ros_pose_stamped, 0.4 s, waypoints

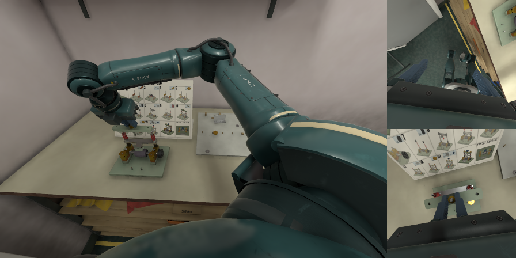R 523 -137 1043, 31 -30 -90, -71 -71 -1, 17. L 305 177 1164, 0 0 -100, 0 -100 0, 110. Base. Head -42 40. Camera 93 -57 1330, 57 -51 -64, -67 -74 0
right_pose: {position: {x: 0.5226, y: -0.1374, z: 1.0432}, orientation: {x: 0.900, y: -0.376, z: 0.205, w: 0.079}}
right_gripper: {position: 0.0172}
left_pose: {position: {x: 0.3052, y: 0.1772, z: 1.1645}, orientation: {x: 1.000, y: 0.001, z: 0.000, w: 0.001}}
left_gripper: {position: 0.1100}
base: {forward: 0.0000, left: 0.0000, turn_left: 0.000}
head: {pan: -0.735, tilt: 0.697}

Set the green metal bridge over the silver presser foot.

right_pose: {position: {x: 0.5278, y: -0.1422, z: 1.0413}, orientation: {x: 0.900, y: -0.375, z: 0.205, w: 0.081}}
right_gripper: {position: 0.0000}
left_pose: {position: {x: 0.3050, y: 0.1773, z: 1.1645}, orientation: {x: 1.000, y: 0.001, z: 0.000, w: 0.001}}
base: {forward: -0.0001, left: -0.0001, turn_left: 0.000}
head: {pan: -0.732, tilt: 0.698}
